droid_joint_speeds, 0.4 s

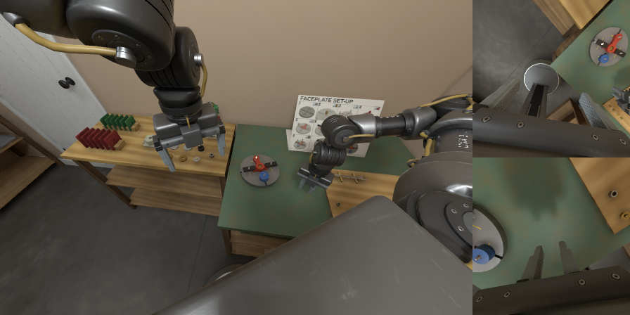R joints 91 75 -114 135 -73 -16 25, 310 -427 100, 0 0 -100, -85 -53 0, 30. L joints 138 -5 -107 106 -54 40 -153, 384 -45 389, 0 0 -100, 0 -100 0, 110. Torso joints 780. Base. Camera 122 -31 673, 60 -26 -76, -40 -92 0

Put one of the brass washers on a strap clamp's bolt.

[-0.08, 0.80, 0.04, 0.13, 0.00, -0.07, -0.66, 0.73, 0.00, 0.00, 0.00, 0.00, 0.00, 0.00, 0.00, 0.00, 0.000, 0.000, 0.000, 0.000]
